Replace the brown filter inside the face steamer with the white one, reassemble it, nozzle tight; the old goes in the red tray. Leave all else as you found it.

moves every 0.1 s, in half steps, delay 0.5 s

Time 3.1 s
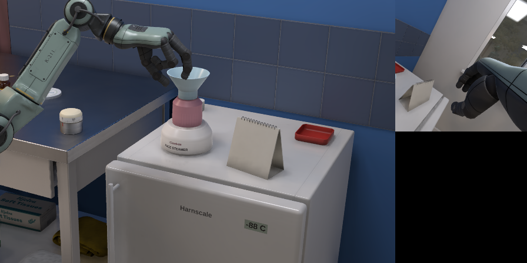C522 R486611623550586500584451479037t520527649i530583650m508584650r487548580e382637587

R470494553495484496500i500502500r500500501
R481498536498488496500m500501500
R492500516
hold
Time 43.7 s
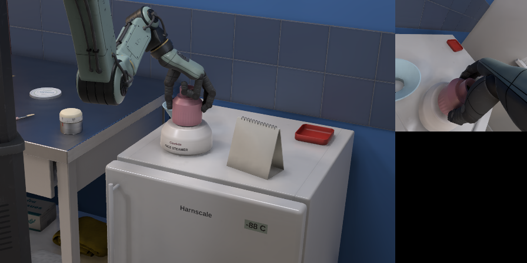C522 R496649673500600499600500503075t519508649i531602650m508602650r487549573e449607585

R500500500502438501500r500501499
R501500498501438502500
R500500500499438502500
R498500499500440500500
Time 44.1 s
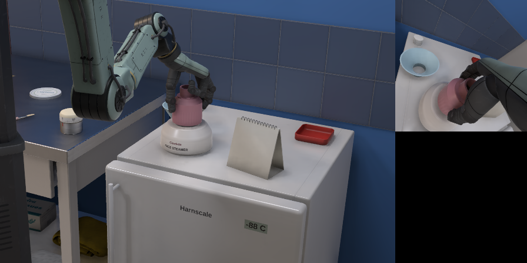C522 R496649673500600500583500555075t520508649i531602650m508602650r487550570e449611573

R499500498500440500500
R501500498498438499500
R500500500498434501500
R501500498499432502500
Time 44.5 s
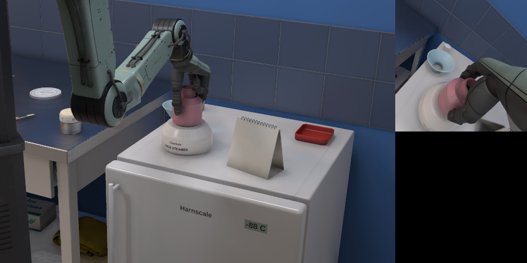C522 R496648673500600500548500588075t520509649i531603650m508603650r487551568e450611568

R501500498500430500500
R499500498498426499500
R501500498498420501500
R501500498498416501500
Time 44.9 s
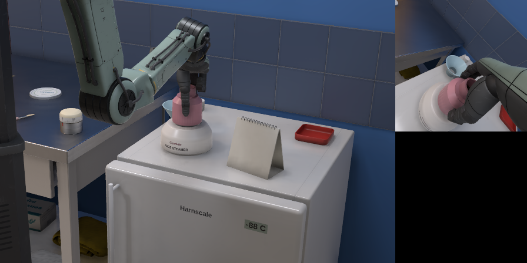C522 R496648673501600500503500600075t520509649i531603650m508603650r487552568e455610572

R501500498498414499500
R501498498498414499500
R500498500498426499500
R500498500498444499500
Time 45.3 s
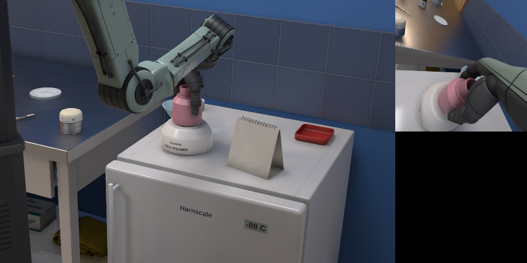C522 R496648673501600501450500587075t519509649i531603650m508603650r487552568e465606581

R500496500498468499500
R501492498
R501494498
hold
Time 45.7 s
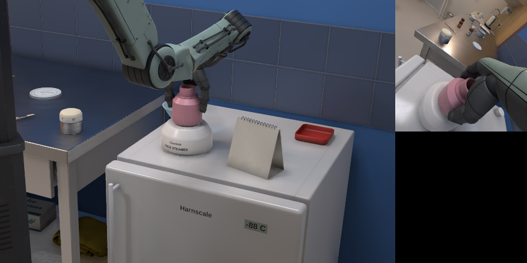C522 R496648673500600501408500538075t519509649i531603650m508603650r487552568e476596597

hold
R500486500500506500500
R500472500500512500500
R501460498500524500500
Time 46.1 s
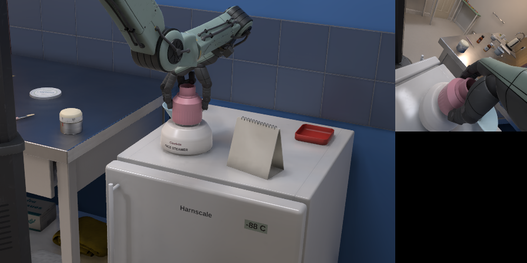C522 R496647673500600500401500512075t519509649i531603650m508603650r487552568e479591604

R499454498500536500500
R500454500500540500500
R500458500500538500500
R500468500500530500500
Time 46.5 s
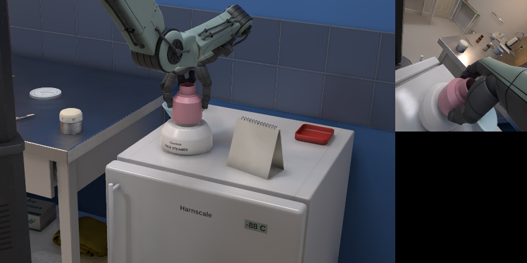C522 R496646673500600500401500514075t519509649i531603650m508603650r487552568e478591603

R500480500500520500500
R500490500500510500500
hold
hold
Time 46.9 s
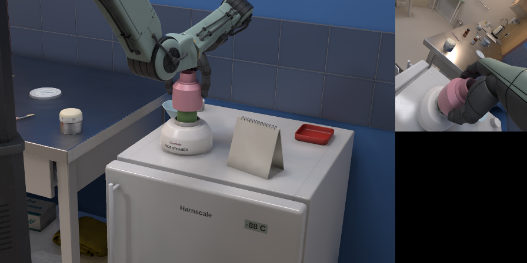C522 R496637673500600500407500537075t519509649i531603650m508603650r487552568e477595598

R516496503500512500500
R536492507500524500500
R555494511502538501500
R568500510502552501500
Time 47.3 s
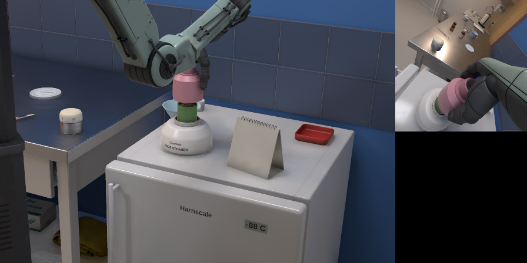C522 R496632673500600500415500552075t519509649i531603650m508603650r487552568e475597595

R574510510500560500500
R574522512501564498500
R567538512501564498500
R560550510501564498500
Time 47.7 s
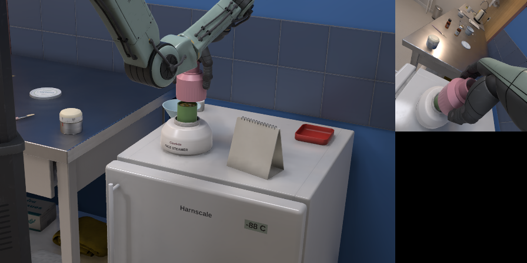C522 R499631674500600500420500560075t519509649i531603650m508603650r487552568e476597595

R554564508501566498500
R552576508503566497500
R550582507501564496500
R546580508501562496500
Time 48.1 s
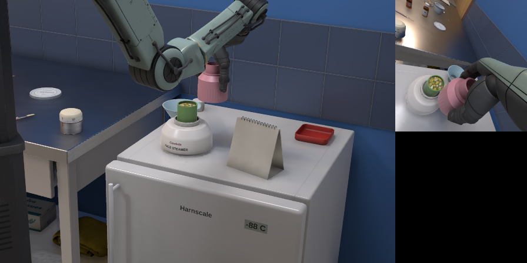C522 R515633676499600500453500588075t519509649i531603650m508603650r487552568e479598591

R537574507501554496500
R530568505501544498500
R518552503501526498500t504542493
R504538501
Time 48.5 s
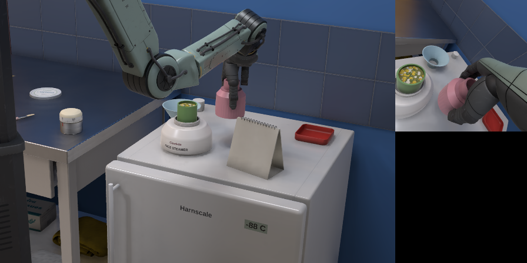C522 R528647679499600500501500600075t519509649i531603650m508603650r487552568e475601586

R498520499
R498506499
hold
hold
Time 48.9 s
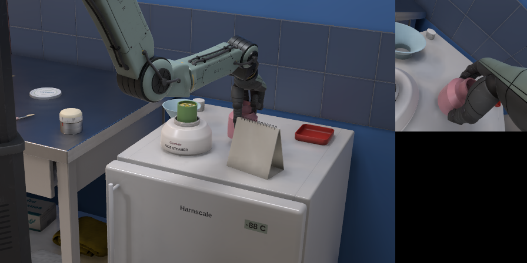C522 R537663680499600500541501591075t519509649i531603650m508603650r487552568e473602586

R500500500t501522498i499488499m500489498
Rt499500500i500499500m500499500
Rt500499500i500501500m500501500
hold
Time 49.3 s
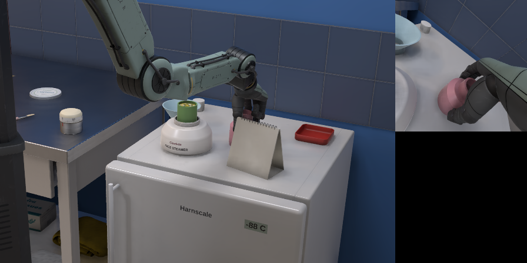C522 R537668680500600500544500590075t520509649i531603650m508602650r487552568e473602586

Rt501501500i500501500m500501500
R500496500i500501500m500501500
R500480500t500497500i500505500m500505500r500500501
R500462500t499493500i500510500m500509500r500498505
R500448500t499491500i500511500m500510500r500499506
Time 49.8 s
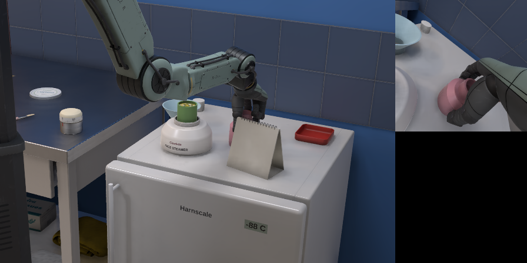C522 R537669680500600500544500590080t520505649i531604650m508604650r487552568e472602586

R500440500500500500500t500495500i500505500m500505500r500499506
R496438499502502501500t500499500i499500500r500499506
R490444497503508503500t500501500i499498500m500499500r500498505
R474454490508522507500t500501500r500499504
R457460485516534509500t500501500i500499500
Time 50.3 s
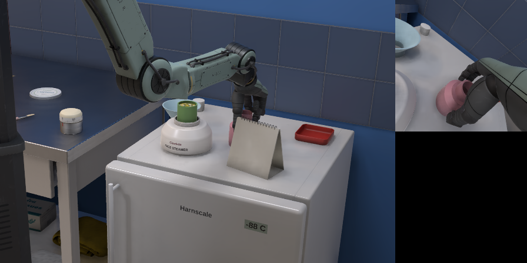C522 R537664680500600500544500590088t520502649i531610650m508609650r487551570e472602586

R442462478521544513500
R436462476523550515500
R434466478523550515500
R436472478523548515500
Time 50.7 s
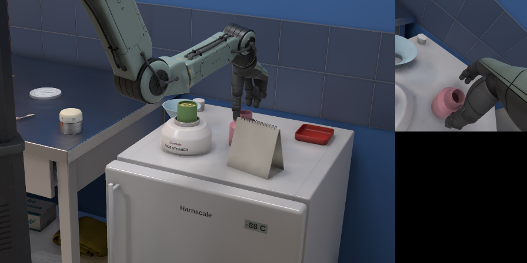C522 R536651680500600502546498589098t520497649i531614650m508614650r487549578e471603585

R439480479523548515500
R441488482521546515500
R439494481521544513500
R441504480519542512500
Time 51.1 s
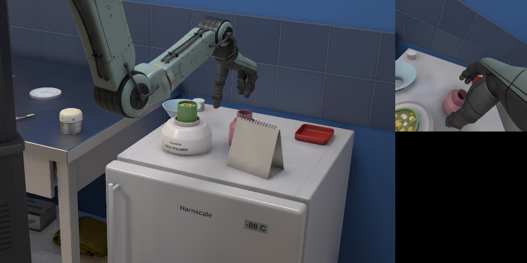C522 R524642676494598518572492569096t520498649i530614650m508614650r487549580e460609575

R443514482519542512500
R450518485517536512500
R464518489512526510500
R479514494506516506500
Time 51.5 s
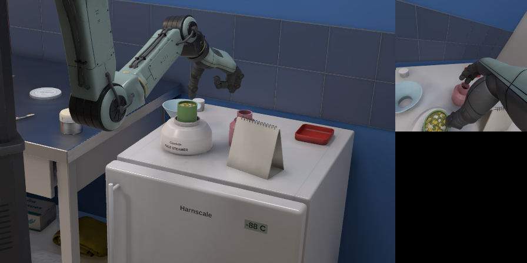C522 R511637673494593537593492536096t520498649i530614650m508614650r487549580e449612564

R490506497503506503500
hold
R502500501
R502500501500500500500
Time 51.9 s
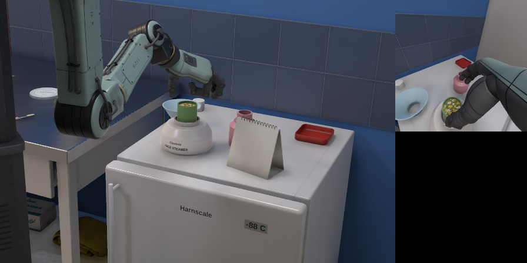C522 R499638669500586552600497505096t520498649i530614650m508614650r487549580e444613555

hold
hold
R498516506t500504500i500497500m500497500
R499532510t500507500i500494500m500494500
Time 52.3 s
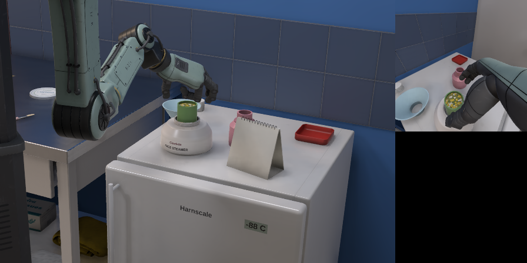C522 R496640668502584555600500498096t520498649i530614650m508614650r487549580e443613553

R500540513t500509500i500491500m500491500
R500540515t500510500i500490500m500490500
R498536512t500504500i500499500m500498499
R500528508499500502500t500516499i500493500m500493499r500500498
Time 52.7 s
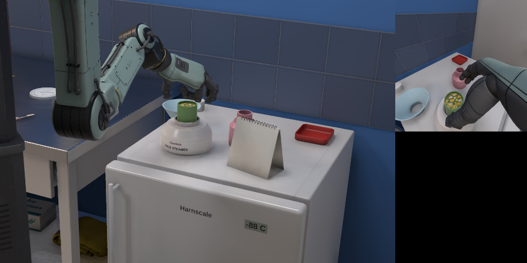C522 R496640669502584555600500498096t520499649i530613650m508614650r487549580e443613553

R499516504t500501500i500498500m500497500r500499500
Rt500501500i500496500m500496500r500500501
Rr500500501
Rt500499500
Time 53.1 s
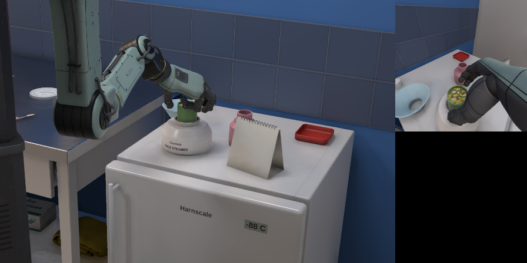C522 R496649672502584554600500498074t520510649i530603650m508603650r487549580e443613554

Rt500501500i500499500m500499500
Rt500504500i500496500m500495500
Rt500505500i500495500
Rt500504500i500495500m500495500
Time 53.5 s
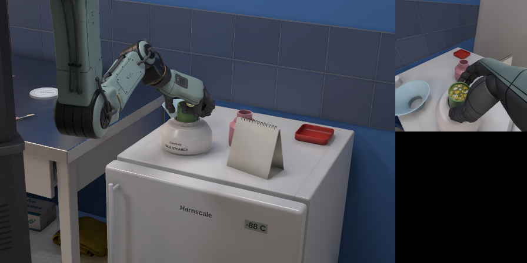C522 R496652672501584554600500498066t520514649i530599650m508599649r487548580e444613555

R500500500500502500500t500504500i500495500m500495500
Rt500504500i500495500m500495500
Rt500504500i500495500m500495500
Rt499500500i500499500m499500500
Rt500506499i500498499m500498499r500500499
Rt500512498i500495499m500496499r500500496
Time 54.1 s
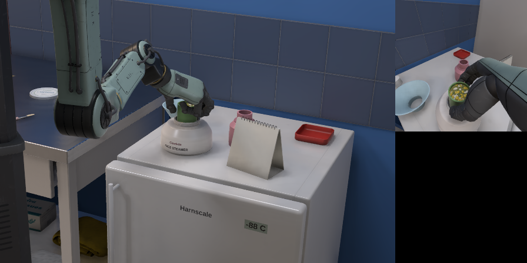C522 R496652672501584554600500498057t520518649i530594650m508594650r487548580e444613555

R500498500t501516498i499493499m500493499
R500486500r500500496
R500472500t501515498i499491499m500491498r500500497
R500458500500498500500r500500497
R500452500r500501497
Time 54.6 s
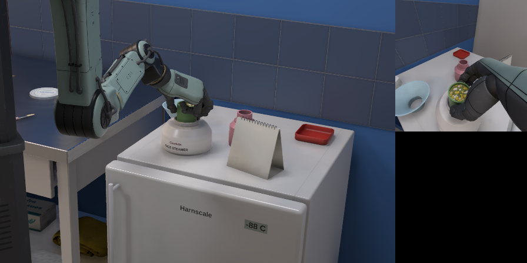C522 R496652672501584554600500497051t520520649i531590650m508590649r487548579e444613555

R502458501
R502470501r500501497
R500484500
Rr500501497
